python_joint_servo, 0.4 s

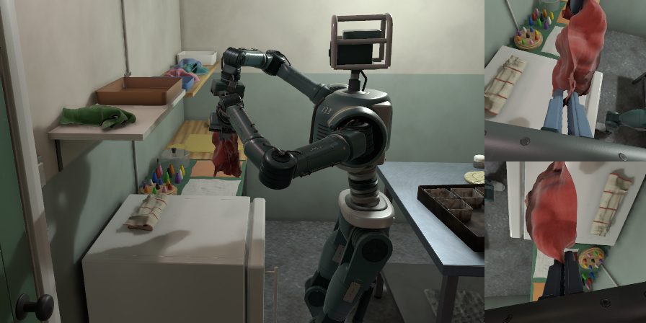R joints 121 22 -95 89 105 -98 -48, 476 -81 392, 22 -10 -97, 90 41 16, 2. L joints 82 45 -63 110 101 -65 -21, 457 47 342, 18 -72 -67, -98 -14 -12, 8. Torso joints 469. Base. Camera 291 1581 773, 6 -95 -32, -100 -7 0
right.servo_j([2.119, 0.388, -1.657, 1.562, 1.831, -1.708, -0.838])
right.gripper.move(0.002)
left.servo_j([1.425, 0.789, -1.093, 1.924, 1.771, -1.141, -0.371])
left.gripper.move(0.008)
torso.move(0.469)
base.move(0.000, 0.000, 0.000)

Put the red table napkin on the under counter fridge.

right.servo_j([2.122, 0.465, -1.695, 1.654, 1.842, -1.681, -0.620])
right.gripper.move(0.000)
left.servo_j([1.551, 0.679, -1.161, 1.863, 1.717, -1.310, -0.299])
left.gripper.move(0.005)
